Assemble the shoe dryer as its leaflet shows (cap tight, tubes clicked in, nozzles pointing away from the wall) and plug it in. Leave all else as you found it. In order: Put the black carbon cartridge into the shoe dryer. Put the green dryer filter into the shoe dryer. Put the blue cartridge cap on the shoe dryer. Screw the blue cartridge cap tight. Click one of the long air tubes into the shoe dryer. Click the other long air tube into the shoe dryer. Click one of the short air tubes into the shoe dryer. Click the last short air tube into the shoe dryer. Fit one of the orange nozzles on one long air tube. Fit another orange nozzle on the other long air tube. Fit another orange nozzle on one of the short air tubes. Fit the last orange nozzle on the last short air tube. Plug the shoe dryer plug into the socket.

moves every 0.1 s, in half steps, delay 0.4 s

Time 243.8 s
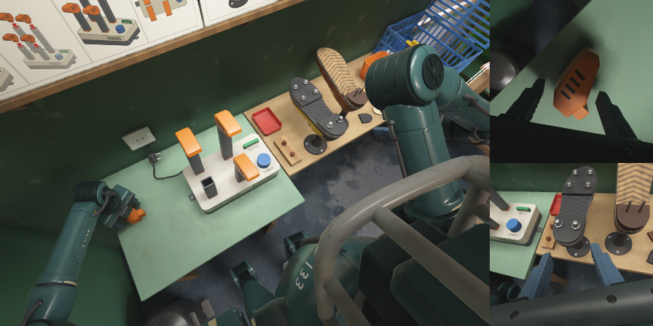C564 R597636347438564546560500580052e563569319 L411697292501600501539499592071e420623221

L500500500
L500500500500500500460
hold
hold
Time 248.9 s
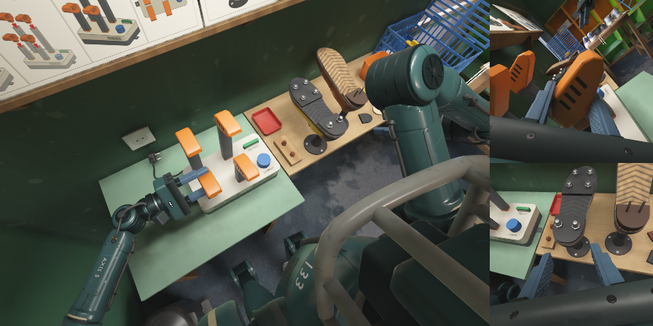C564 R597636347438564546560500580052e563569319 L480644307585500553530582452043e423637204

L500512500
L498512498
L498510498
L498510500
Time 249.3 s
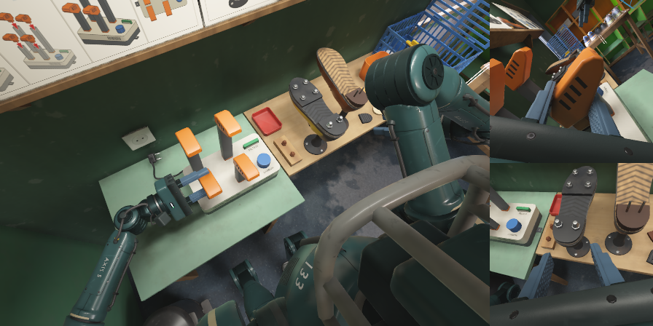C564 R597636347438564546560500580052e563569319 L481646307584500554530582452043e424638204

L498512500
L498512498
L498512498
L498514500
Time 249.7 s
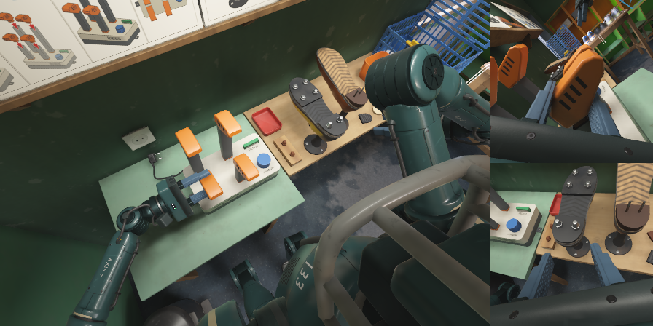C564 R597636347438564546560500580052e563569319 L481649307584500553530582452043e424640205

L500500500
hold
L498500500500500500500
hold
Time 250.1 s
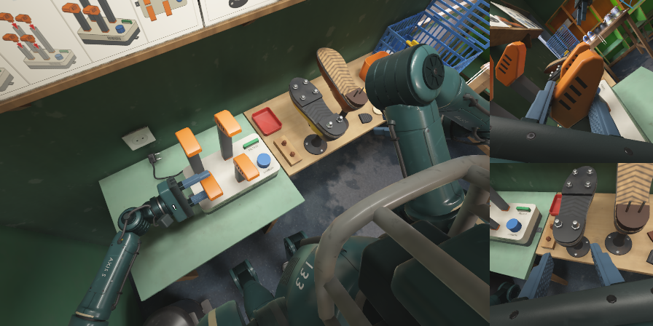C564 R597636347438564546560500580052e563569319 L481650307584499554531583453043e424640205

hold
hold
L498500500500500500520
hold
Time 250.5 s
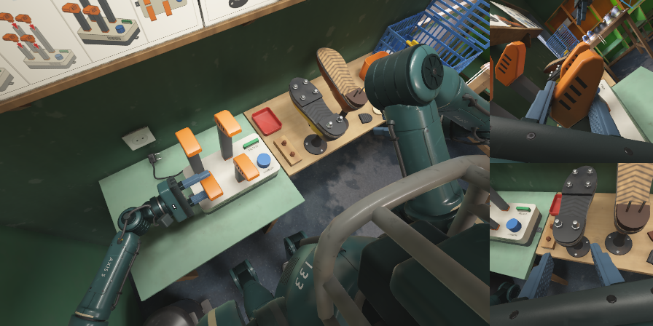C564 R597636347438564546560500580052e563569319 L481650307584500554531582452043e424640205

L500500498
hold
L493500495
L474500483
